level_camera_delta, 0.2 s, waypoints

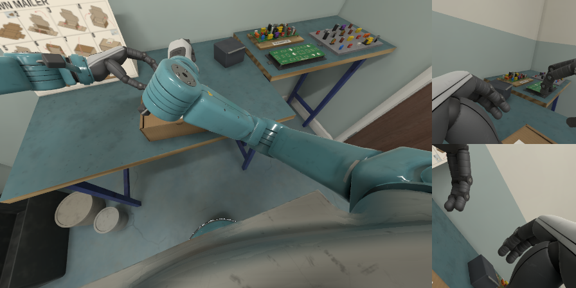R -68 246 378, 17 78 60, -19 -57 80, 53, tips 15 12 124, 21 80 125, 4 80 125. L -186 258 375, 83 56 -4, -20 23 -95, 53, tips 14 -12 124, 21 -80 125, 4 -80 126. Base. Camera 1219, 0 86 50, 100 0 0

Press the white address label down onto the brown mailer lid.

R501500501500500500499t500501500i500500500m500500500 L498499500500500500499t501499500i500499500m500500500
